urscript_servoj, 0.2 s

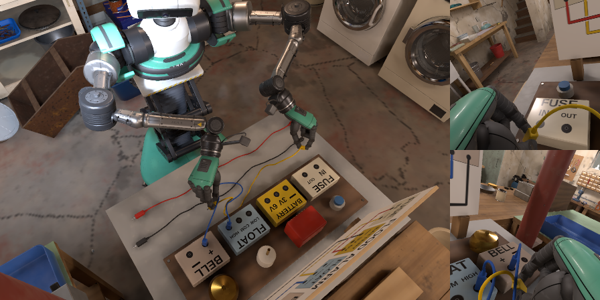R joints 114 26 -103 88 42 -95 124, 684 -146 118, 46 -9 -88, 49 -80 34, 1, tips 15 36 124, 18 58 126, 7 45 63, -10 42 56, -22 42 51. L joints 121 47 -106 104 -132 79 -68, 652 206 120, 37 -9 -92, -70 -68 -21, 1, tips 15 -36 124, 16 -58 125, 7 -45 63, -10 -42 56, -22 -42 51. Torso joints 170. Base. Camera 1037 -317 982, -48 28 -83, 50 87 1
servoj([1.9952, 0.4485, -1.8024, 1.5340, 0.7308, -1.6537, 2.1602]) # right
rq_move(253) # right
set_thumb([0.015, 0.036, 0.124]) # right
set_index([0.018, 0.058, 0.126]) # right
set_middle([0.007, 0.045, 0.063]) # right
set_ring([-0.010, 0.042, 0.056]) # right
set_little([-0.022, 0.042, 0.051]) # right
servoj([2.1037, 0.8179, -1.8478, 1.8126, -2.2965, 1.3704, -1.1942]) # left
rq_move(252) # left
set_thumb([0.015, -0.036, 0.124]) # left
set_index([0.016, -0.058, 0.125]) # left
set_middle([0.007, -0.045, 0.063]) # left
set_ring([-0.010, -0.042, 0.056]) # left
set_little([-0.022, -0.042, 0.051]) # left
set_torso([0.170])
set_base([0.000, 0.000, 0.0000])

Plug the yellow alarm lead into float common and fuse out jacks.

servoj([1.9484, 0.3696, -1.7610, 1.4675, 0.6961, -1.7172, 2.4001]) # right
rq_move(255) # right
set_thumb([0.018, 0.056, 0.117]) # right
set_index([0.020, 0.037, 0.117]) # right
set_little([-0.021, 0.041, 0.052]) # right
servoj([2.0544, 0.8212, -1.8183, 1.8272, -2.3772, 1.3455, -0.9575]) # left
rq_move(255) # left
set_thumb([0.017, -0.052, 0.119]) # left
set_index([0.018, -0.043, 0.120]) # left
set_middle([0.006, -0.045, 0.063]) # left
set_ring([-0.011, -0.042, 0.057]) # left
set_little([-0.021, -0.041, 0.052]) # left
set_base([0.000, 0.000, -0.0003])
